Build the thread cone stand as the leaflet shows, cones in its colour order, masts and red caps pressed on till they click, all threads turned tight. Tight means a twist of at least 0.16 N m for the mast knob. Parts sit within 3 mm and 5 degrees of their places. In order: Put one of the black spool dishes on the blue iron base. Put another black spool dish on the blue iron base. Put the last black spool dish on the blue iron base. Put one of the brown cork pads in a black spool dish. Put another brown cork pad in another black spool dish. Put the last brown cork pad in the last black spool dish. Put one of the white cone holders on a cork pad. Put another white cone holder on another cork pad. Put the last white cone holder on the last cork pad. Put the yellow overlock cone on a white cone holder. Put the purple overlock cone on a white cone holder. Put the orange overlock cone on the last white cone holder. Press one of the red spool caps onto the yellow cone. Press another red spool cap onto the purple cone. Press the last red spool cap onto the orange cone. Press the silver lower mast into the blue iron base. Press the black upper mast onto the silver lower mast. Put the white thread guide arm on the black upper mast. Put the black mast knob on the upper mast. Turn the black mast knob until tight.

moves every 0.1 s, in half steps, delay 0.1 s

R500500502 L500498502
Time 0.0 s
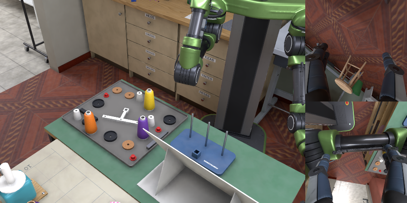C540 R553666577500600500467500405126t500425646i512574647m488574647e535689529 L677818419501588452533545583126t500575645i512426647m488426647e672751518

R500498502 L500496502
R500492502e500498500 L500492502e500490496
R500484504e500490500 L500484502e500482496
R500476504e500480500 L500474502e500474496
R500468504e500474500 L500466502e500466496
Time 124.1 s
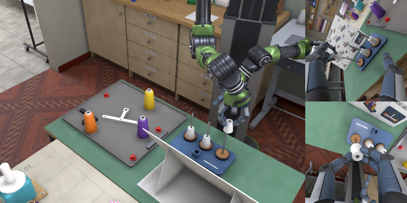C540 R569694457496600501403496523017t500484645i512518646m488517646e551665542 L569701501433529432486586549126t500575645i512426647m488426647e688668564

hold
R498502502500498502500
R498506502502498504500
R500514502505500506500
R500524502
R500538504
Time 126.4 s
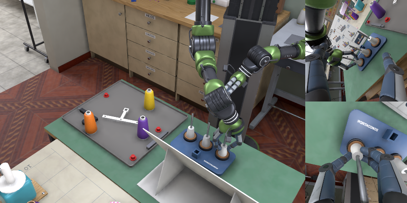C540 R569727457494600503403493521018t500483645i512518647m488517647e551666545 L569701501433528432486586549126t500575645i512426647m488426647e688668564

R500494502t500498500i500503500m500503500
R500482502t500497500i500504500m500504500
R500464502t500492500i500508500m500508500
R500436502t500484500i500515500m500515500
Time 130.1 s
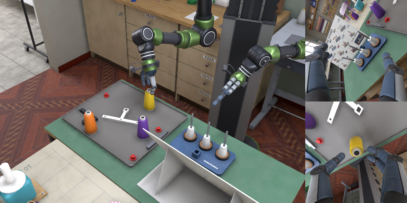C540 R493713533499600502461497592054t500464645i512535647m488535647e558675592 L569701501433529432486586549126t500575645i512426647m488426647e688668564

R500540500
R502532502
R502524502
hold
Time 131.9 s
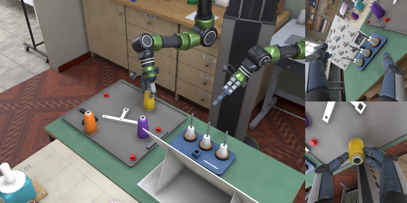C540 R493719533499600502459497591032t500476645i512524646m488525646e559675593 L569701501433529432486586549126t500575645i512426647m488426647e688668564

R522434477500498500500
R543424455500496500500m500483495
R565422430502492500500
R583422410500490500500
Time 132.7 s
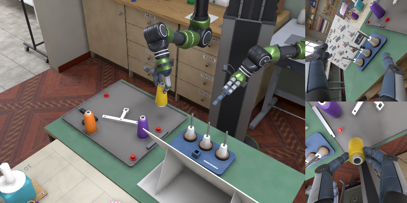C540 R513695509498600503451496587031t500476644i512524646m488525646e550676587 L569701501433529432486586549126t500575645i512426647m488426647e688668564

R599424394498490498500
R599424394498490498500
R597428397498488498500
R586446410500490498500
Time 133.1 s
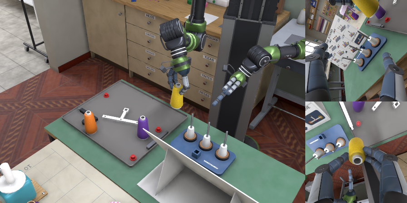C540 R527685494498600503447496584031t500476644i512524646m488525646e544675573 L569701501433529432486586549126t500575645i512426647m488426647e688668564

R570470426500492498500
R545494453
R524510477
R509512493
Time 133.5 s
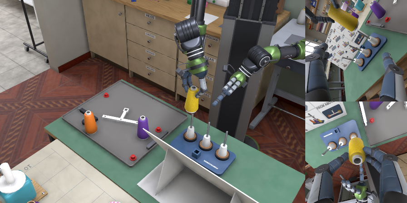C540 R538680482498600503443496582031t500476644i512524646m488525646e544673564 L569701501433529432486586549126t500575645i512426647m488426647e688668564

R502508502498498500500
hold
hold
hold
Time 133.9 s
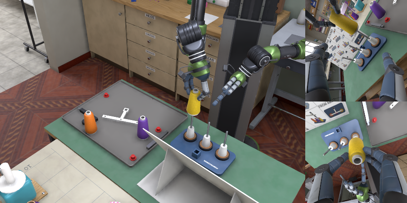C540 R539682482498600503442497582031t500476644i512524646m488525646e544673565 L569701501433529432486586549126t500575645i512426647m488426647e688668564

R500500500500500498500
R500502502
R498508502
R498516502500500498500
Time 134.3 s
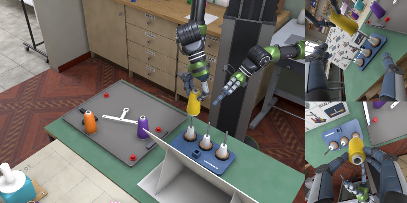C540 R538682481499600503442497582031t500476644i512524646m488525646e544673565 L569701501433529432486586549126t500575645i512426647m488426647e688668564

R498528502
R500538502
R500552502
R500564502
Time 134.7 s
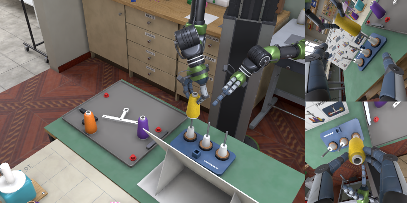C540 R538689481500600503442497582031t500476644i512524646m488525646e545674568 L569701501433529432486586549126t500575645i512426647m488426647e688668564

R500574502
R500580502
R500582502
R500580502
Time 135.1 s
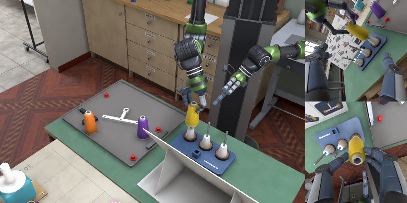C540 R538701481500600503442497582031t500476644i512524646m488525646e546675573 L569701501433529432486586549126t500575645i512426647m488426647e688668564

R500574502
R500566502
R500550504
R500532504
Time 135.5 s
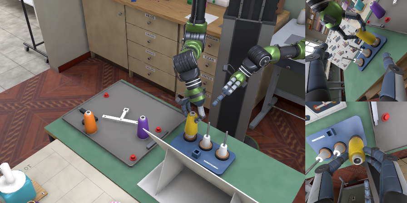C540 R538712481500600503442497582031t500476644i512524646m488525646e547675576 L569701501433529432486586549126t500575645i512426647m488426647e688668564

hold
R500504502
hold
hold
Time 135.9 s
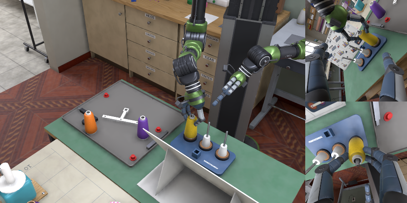C540 R538714481500600503442498582031t500476644i512524646m488525646e547675577 L569701501433529432486586549126t500575645i512426647m488426647e688668564

R502498502500498500500t500514495i500488497m500487496
R502498502500496500500t500505499i500496499m500495499
R502496502t500499500i500501500m500501500
R500492502t500498500i500502500m500502500
R498480502t500497500i500503500m500503500
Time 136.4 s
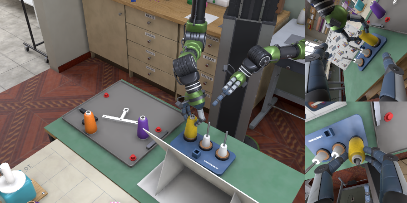C540 R538714481500600503441497581036t500473645i512526646m488527646e547675576 L569701501433529432486586549126t500575645i512426647m488426647e688668564

R494466503500502500500t500496500i500504500m500504500
R470454505500512500500t500492500i500509500m500507500
R440452507500526500500
R394466510500544500500t500494500m500505500
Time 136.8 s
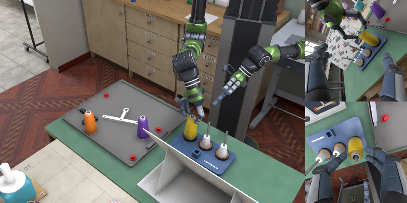C540 R534708482500600503445498584048t500467645i512532646m488532646e546675575 L569701501433528432486586549126t500575645i512426647m488426647e688668564

R360484512500560502500
R339500514500570502500
R333506515500574502500
R337510514500572502500
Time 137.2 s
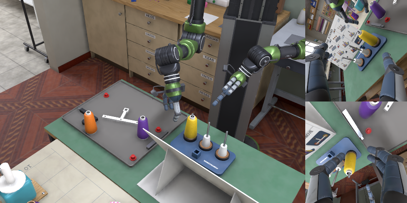C540 R511707483501600503478497598054t500464645i512535646m488535646e543675573 L569701501433529432486586549126t500575645i512426647m488426647e688668564

R348512513500566504500
R386516511500550504500
R426516506500532504500
R464514504500516502500
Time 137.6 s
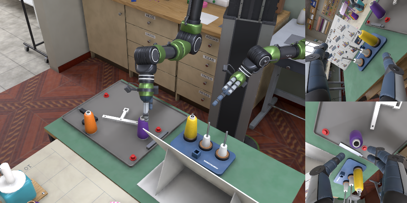C540 R490709485501600503509497600054t500464645i512535646m488535646e538674570 L568701501433529432486586549126t500575645i512426647m488426647e688668564

hold
hold
hold
hold
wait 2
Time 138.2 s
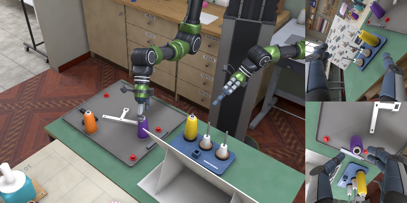C540 R488710485501600503512497599054t500464645i512535646m488535646e538674570 L569701501433529432486586549126t500575645i512426647m488426647e688668564

R502498502
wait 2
R502504502
R500512502
R500524502
R500534502
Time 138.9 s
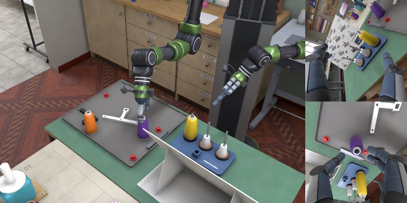C540 R488712485501600503512497599054t500464645i512535646m488535646e538674570 L569701501433529432486586549126t500575645i512426647m488426647e688668564

R500540502
R500540502
R500532502
R502522504
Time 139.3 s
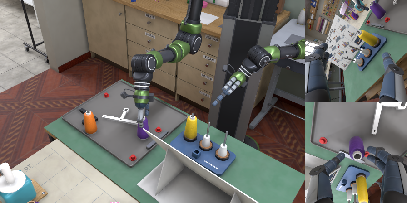C540 R488718485501600503512497599054t500464645i512535646m488535646e538674571 L569701501433529432486586549126t500575645i512426647m488426647e688668564

R502512502
hold
hold
hold
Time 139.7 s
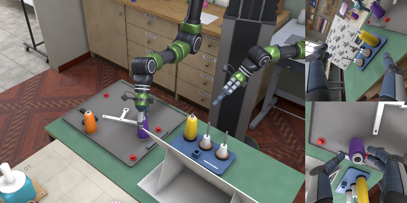C540 R488720485501600503512497599054t500464645i512535646m488535646e539674572 L569701501433529432486586549126t500575645i512426647m488426647e688668564

R500498502500498502500t500504500i500496500m500496500
R500498502500496502500t500511500i500488500m500488500
Rt500511500
Rt500511500i500489500m500489500
Rt500504499i500497499m500497499
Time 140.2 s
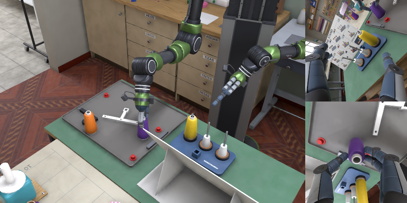C540 R488720485500600503510497599034t500474645i512525647m488525647e539674572 L569701501433529432486586549126t500575645i512426647m488426647e688668564

Rt500511496i500492497m500492497
Rt500518493i500486495m500486495
R502496502t500519493i500484495m500485495
R502486502t500519493i500483495m500484495
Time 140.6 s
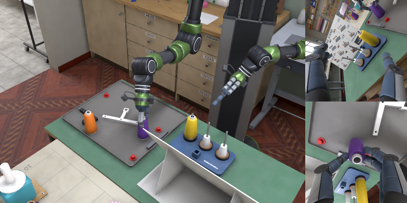C540 R488720485500600503510497599032t500476644i512525646m488524646e539674572 L569701501433529432486586549126t500575645i512426647m488426647e688668564

R502472502
R500448502
R502428502500498500500
R512414499500494500500
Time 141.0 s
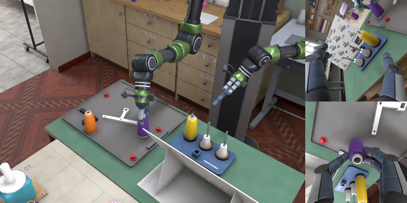C540 R488713485500600503510497599032t500476644i512525646m488524646e538674571 L569701501433529432486586549126t500575645i512426647m488426647e688668564

R528410495500488500500
R561414487500474500500
R594420479500460498500
R624426474500446498500
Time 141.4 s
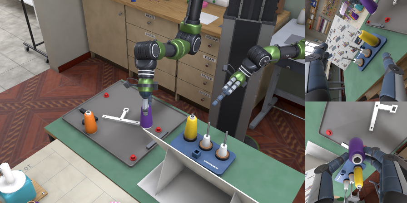C540 R495700483499600503498497600032t500476644i512525646m488524646e538674569 L568701501433529432486586549126t500575645i512426647m488426647e688668564

R639430468500438498500
R647432467500434500500
R649432467502434500500
R649430467502434500500
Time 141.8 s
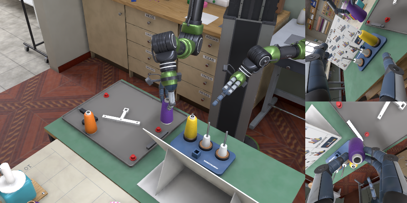C540 R521687477498600503459497591032t500476644i512525646m488524646e540673564 L569701501433529432486586549126t500575645i512426647m488426647e688668564

R649430467502434498500
R647432467500434498500
R643442468500436498500
R620472474500448498500
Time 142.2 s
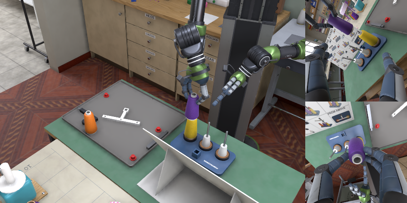C540 R542678472497600502432496574032t500476644i512525646m488524646e544670554 L569701501433529432486586549126t500575645i512426647m488426647e688668564

R592504480500460498500
R553526490500476498500
R526534497
R506524501
